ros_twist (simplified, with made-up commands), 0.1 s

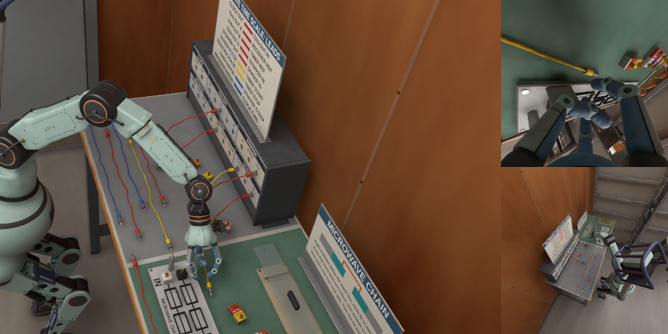R 414 -502 43, -4 -57 -82, -6 -82 57, 33, tips 0 28 102, 18 10 146, -20 14 147. Base. Camera -19 -1400 1418, 36 64 -68, 92 -36 16

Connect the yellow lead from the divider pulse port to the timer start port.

twist: {linear: {x: 0.019, y: -0.021, z: 0.000}, angular: {x: 0.16, y: 0.06, z: 0.00}}
gripper: {position: 0.031}
thumb: {thumb_x: 0.000, thumb_y: 0.001, thumb_z: 0.011}
index: {index_x: 0.000, index_y: 0.000, index_z: 0.000}
middle: {middle_x: 0.000, middle_y: 0.000, middle_z: 0.000}
cmd_vel: {linear: {x: 0.000, y: 0.000}, angular: {z: 0.00}}
